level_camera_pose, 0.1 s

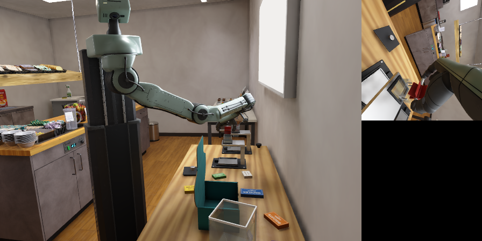R 272 375 1556, 12 79 60, -98 0 20, 49, tips 20 12 149, 20 105 150, 8 54 76, -13 51 67. Base. Camera 607, -1 19 98, 100 4 0
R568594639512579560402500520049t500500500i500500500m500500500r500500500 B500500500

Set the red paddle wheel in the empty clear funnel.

R568596639513579560402500521033t501516499i501483500
